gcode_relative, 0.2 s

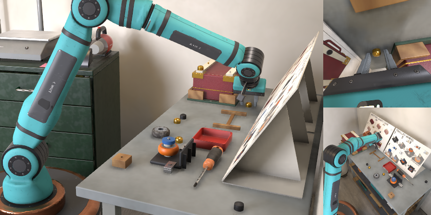R 545 670 817, -29 51 -81, -87 -49 0, 38. Camera 1404 -650 1329, -67 67 -33, 70 71 1

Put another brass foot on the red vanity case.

G91 G1 X0.5 Y0.0 Z0.5 A0.0 B0.0 C0.0 S0.0
